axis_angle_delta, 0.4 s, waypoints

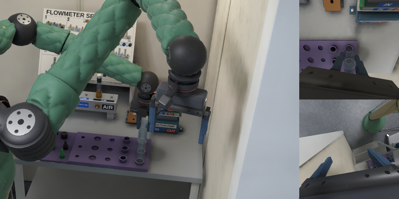R 81 -649 565, 0 0 -100, 0 100 0, 110. L 694 -410 98, 0 0 -100, -2 -100 0, 33. Base. Camera -871 -811 1272, 82 20 -54, 28 -96 7

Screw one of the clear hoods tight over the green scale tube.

right position: 0.0 0.0 0.0
left position: 0.2 0.5 2.4; rotation: -0.26 -0.25 0.93 1.1; gripper: 2.8
base: 0.0 0.0 0.0
